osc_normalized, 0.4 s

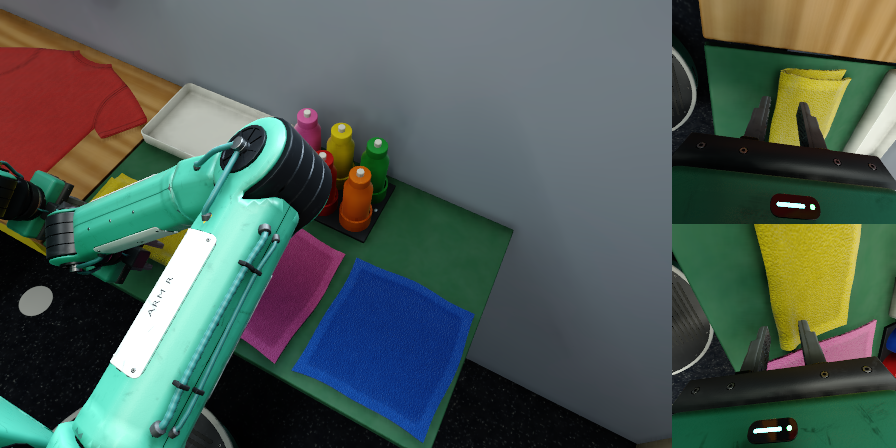R 435 52 43, 39 0 -92, 92 -1 39, 34. L 436 227 44, 41 -1 -91, 91 0 41, 32. Base. Camera 224 -421 841, 47 21 -86, 46 -89 4

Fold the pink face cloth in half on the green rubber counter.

[-0.022, 0.003, 0.173, -0.007, 0.225, -0.001, 0.28, -0.016, 0.001, 0.173, 0.011, 0.242, -0.001, 0.32, 0.000, 0.000, 0.000]
